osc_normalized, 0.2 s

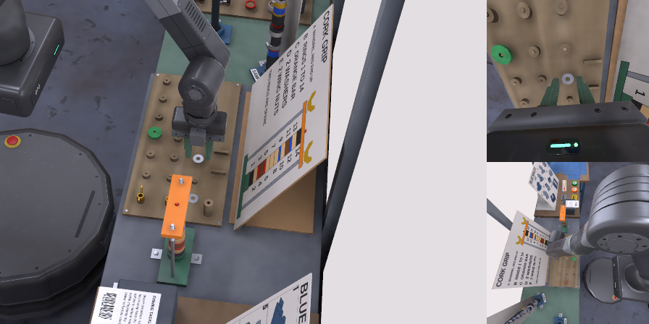R 553 -131 34, 0 0 -100, 100 9 0, 32. Base. Camera 753 -1185 1402, -6 61 -79, 98 18 7

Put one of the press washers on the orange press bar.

[-0.004, 0.001, -0.051, 0.000, 0.000, 0.000, 0.42, 0.000, 0.000, 0.000]
